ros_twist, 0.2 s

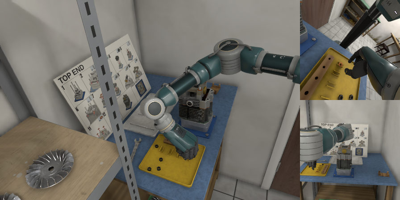R 467 -47 847, -2 -1 -100, -100 3 2, 11, tips 15 28 125, 15 65 125, 7 44 74, -10 40 66, -22 39 59. Base. Camera 308 440 1443, 41 -72 -57, -90 -43 -10

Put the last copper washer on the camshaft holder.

twist: {linear: {x: 0.000, y: -0.051, z: -0.043}, angular: {x: 0.00, y: 0.00, z: 0.00}}
gripper: {position: 0.011}
thumb: {thumb_x: 0.000, thumb_y: 0.000, thumb_z: 0.000}
index: {index_x: 0.000, index_y: 0.000, index_z: 0.000}
middle: {middle_x: 0.000, middle_y: 0.000, middle_z: 0.000}
ring: {ring_x: 0.000, ring_y: 0.000, ring_z: 0.000}
little: {little_x: 0.000, little_y: 0.000, little_z: 0.000}
cmd_vel: {linear: {x: 0.000, y: 0.000}, angular: {z: 0.00}}
